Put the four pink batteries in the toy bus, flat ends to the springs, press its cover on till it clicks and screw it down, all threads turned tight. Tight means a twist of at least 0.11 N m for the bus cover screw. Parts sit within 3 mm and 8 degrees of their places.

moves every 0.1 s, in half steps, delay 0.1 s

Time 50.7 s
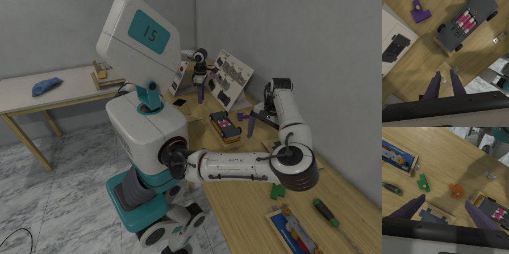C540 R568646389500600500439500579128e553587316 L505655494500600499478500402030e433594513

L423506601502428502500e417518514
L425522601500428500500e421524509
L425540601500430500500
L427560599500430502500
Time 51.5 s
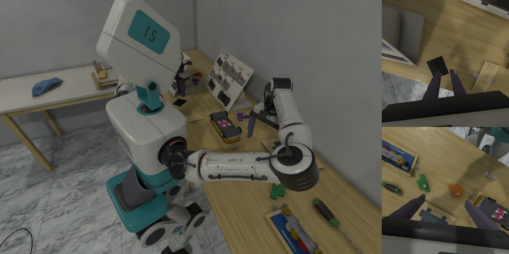C540 R568646389500600500439500579128e553587316 L474670536500600499575499434030e401606517

L488516517502482500500
hold
hold
L502500498500500500500
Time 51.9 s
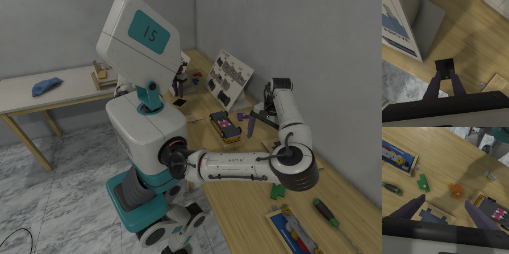C540 R568646389500600500439500579128e553587316 L470675541500600500586500448030e399608517

hold
L500500500
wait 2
L502506504
L505518507
L505536509
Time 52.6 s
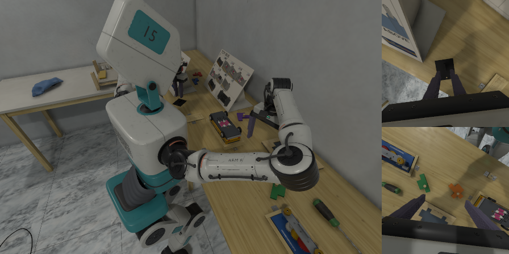C540 R568646389500600500439500579128e553587316 L471675541500600500586500449030e399608517

L505546511e510504503
L503542508
L502530502
L500518500
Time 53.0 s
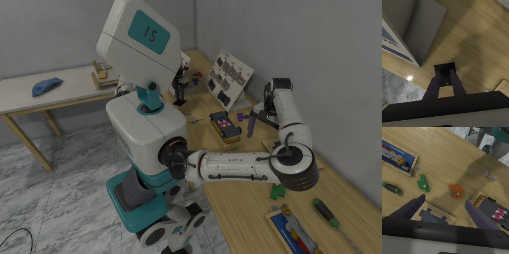C540 R568646389500600500439500579128e553587316 L472684543500600500586500448030e401609518

hold
hold
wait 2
L500500500500500500470
hold
